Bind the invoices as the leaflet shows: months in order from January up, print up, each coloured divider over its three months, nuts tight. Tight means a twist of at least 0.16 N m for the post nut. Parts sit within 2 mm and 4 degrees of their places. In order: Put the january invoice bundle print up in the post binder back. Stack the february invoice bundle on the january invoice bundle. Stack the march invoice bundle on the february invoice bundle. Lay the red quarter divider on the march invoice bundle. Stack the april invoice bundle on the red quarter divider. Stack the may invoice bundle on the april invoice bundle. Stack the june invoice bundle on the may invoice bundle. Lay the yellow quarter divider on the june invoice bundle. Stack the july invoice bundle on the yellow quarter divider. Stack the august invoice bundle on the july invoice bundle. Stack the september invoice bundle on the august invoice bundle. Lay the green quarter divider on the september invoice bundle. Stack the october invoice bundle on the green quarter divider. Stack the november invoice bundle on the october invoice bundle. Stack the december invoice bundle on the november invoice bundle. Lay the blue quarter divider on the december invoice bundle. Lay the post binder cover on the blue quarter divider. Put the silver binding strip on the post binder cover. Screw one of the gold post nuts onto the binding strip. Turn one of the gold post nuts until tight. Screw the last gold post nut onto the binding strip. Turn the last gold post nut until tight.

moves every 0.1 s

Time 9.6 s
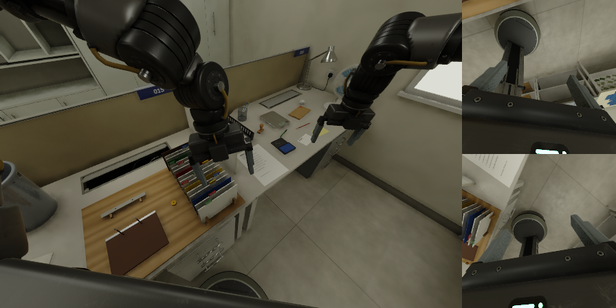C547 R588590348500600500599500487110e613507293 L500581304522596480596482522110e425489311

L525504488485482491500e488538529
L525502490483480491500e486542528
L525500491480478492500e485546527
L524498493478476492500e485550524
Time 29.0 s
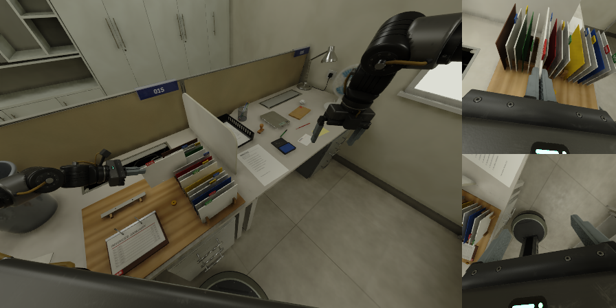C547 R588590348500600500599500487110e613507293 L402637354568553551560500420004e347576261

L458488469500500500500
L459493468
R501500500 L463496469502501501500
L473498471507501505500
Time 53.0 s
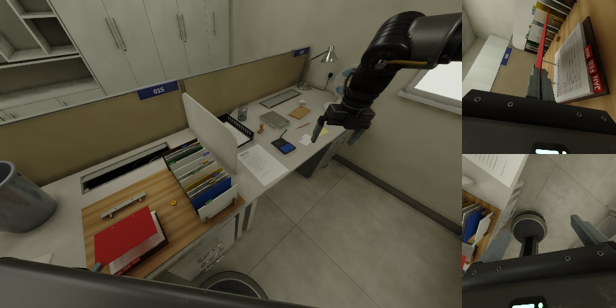C547 R588590348500600500599500487110e613507293 L388663273537507593507599490001e358597210

L501506499501500500500e507506493
L501508500e508507491
L500509500e508507492
L500510500e509508492
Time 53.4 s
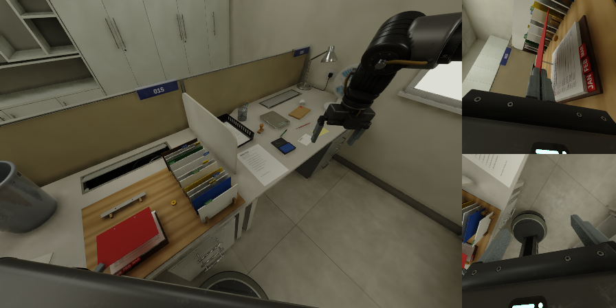C547 R588590348500600500599500487110e613507293 L388667273537506593507599491001e361600207

L500512500e510509493
L501517500e513513492
L500520500499500500500e516516491
L500520500498500499500e514513493
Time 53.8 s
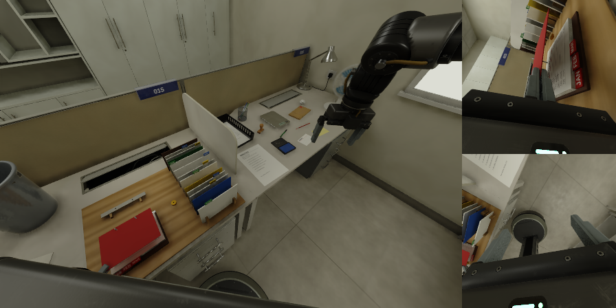C547 R588590348500600500599500487110e613507293 L388674273537505593507599492003e367606203

L499518501495499497500e508508497
L499513501493499496500
L498508501492499496500
L498505501493500497500
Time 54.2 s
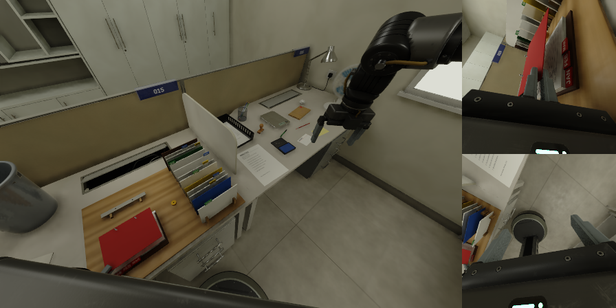C547 R588590348500600500599500487110e613507293 L388678273537508593511598487007e370608202

L498503501
hold
hold
L499502501499499501500
L499500500501499502500
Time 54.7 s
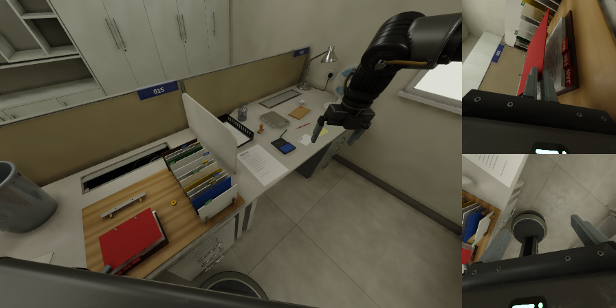C547 R588590348500600500599500487110e613507293 L388678273537508592511599487007e369608203

L499494500502499503500
L500488500502499503500
L500483500
L500480500
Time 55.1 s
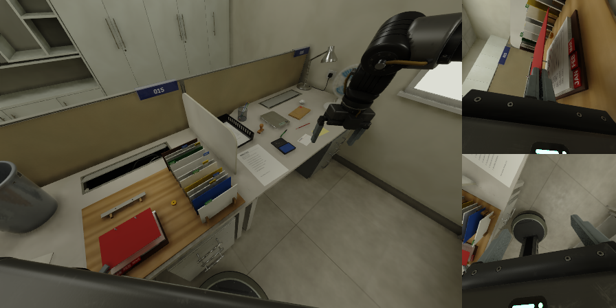C547 R588590348500600500599500487110e613507293 L388673273536505593507599492002e368605202

L500481500
L500482500
L500484500
L500486500
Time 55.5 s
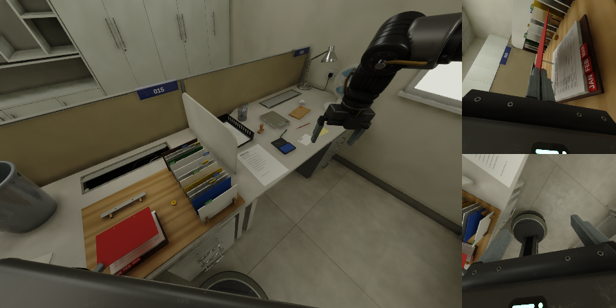C547 R588590348500600500599500487110e614507293 L388665273536507593507599490001e362597203

L500492500
L500497500
L500499500501501500500
hold
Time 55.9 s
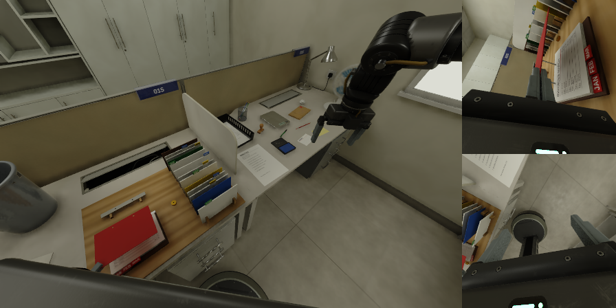C547 R588590348500600500599500487110e613507293 L388663273536507593507599490001e360595204

hold
L500504500
L499508500500499499500
L499509500
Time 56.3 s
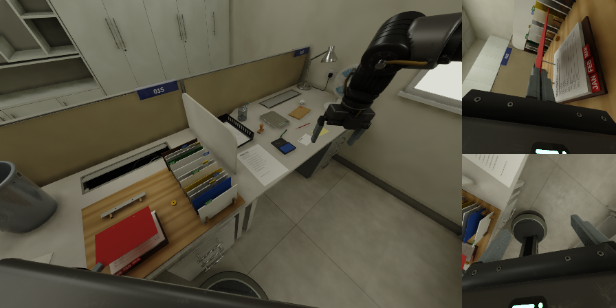C547 R588590348500600500599500487110e613507293 L388665273536506593507599490001e361597203

L500509500
L500509500
L500509500
L500505500
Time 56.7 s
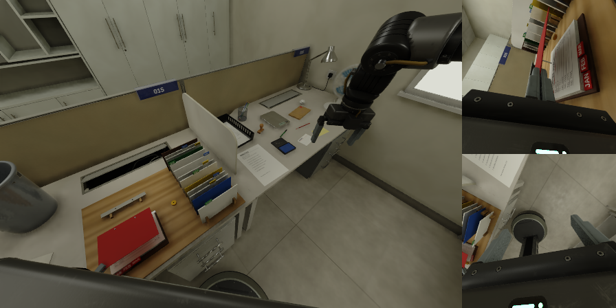C547 R588590348500600500599500487110e613507293 L388669273536506593508599490001e364600202

hold
hold
L500510500
L500520500
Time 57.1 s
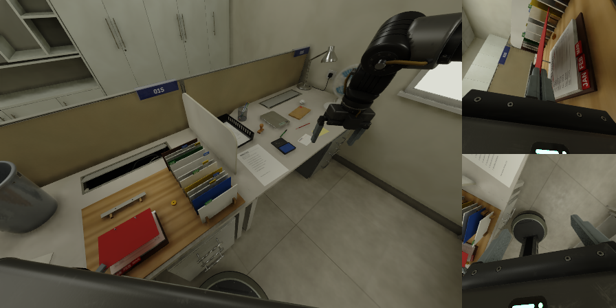C547 R588590348500600500599500487110e613507293 L387671273536506593508599490001e366602202

L500522500499499499500
L500517501497499498500
L499510501495500497500
L499505501495500496500
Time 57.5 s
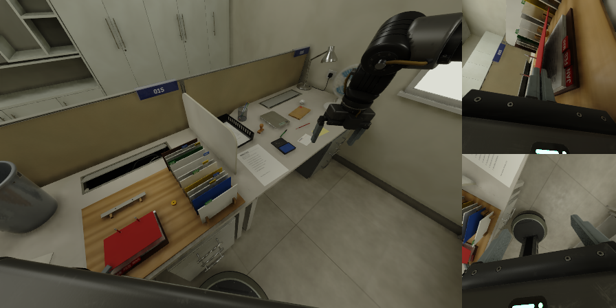C547 R588590348500600500599500487110e613507293 L387678273536509593510599487001e369607202

L499502500496500497500
hold
hold
hold
L500500500500500500534
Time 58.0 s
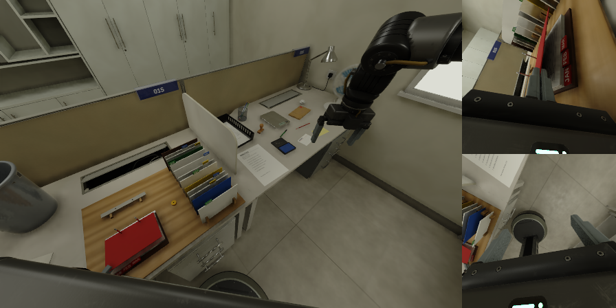C547 R588590348500600500599500487110e613507293 L387679273536511592513598483001e368606203

hold
hold
hold
hold
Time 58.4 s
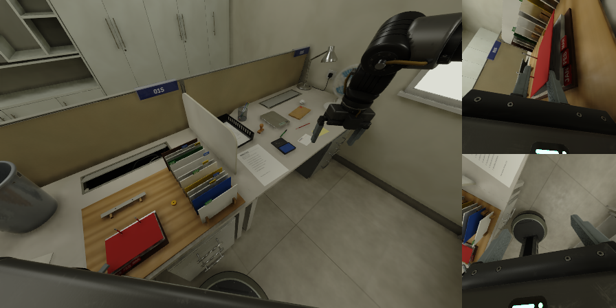C547 R588590348500600500599500487110e613507293 L387679273536511592513598483029e368606203

hold
L498499494
L494499484
L492495478499500499500
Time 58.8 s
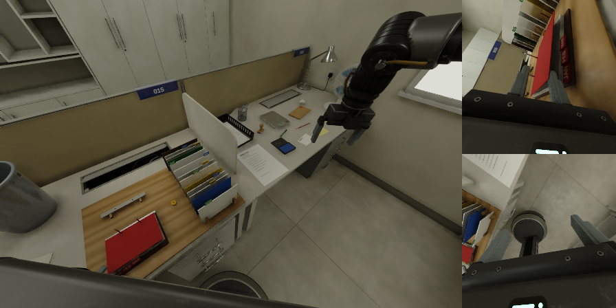C547 R588590348500600500599500487110e613507292 L386678270537511592513598483035e369606201

L493487478495500496500
L497478487491500493500
L505472499488500491500
L513469510486500489479e461453530
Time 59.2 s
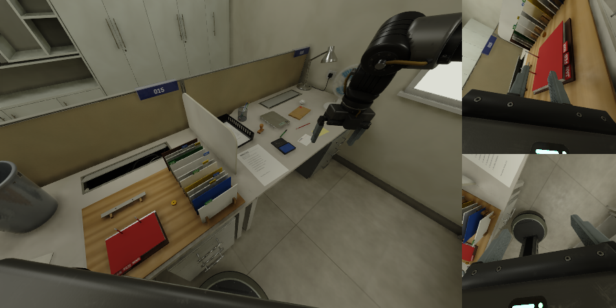C547 R588590348500600500599500487110e613507293 L385670265538519591522593471035e360592201

L520470518485500488500e463459545
L525472524485500488500e468467557
L529475529485501488500e475474563
L531478533485501488500e483480560
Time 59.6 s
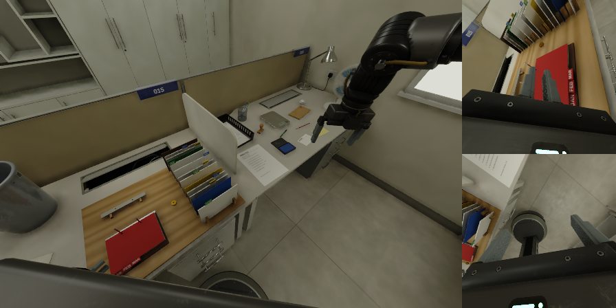C547 R588590348500600500599500487110e613507293 L395658274542532585537579451014e347577224

L533481536486500489500e489483554
L535483536486500490500e494485542
L537485537486501490500
L538488537487501489500
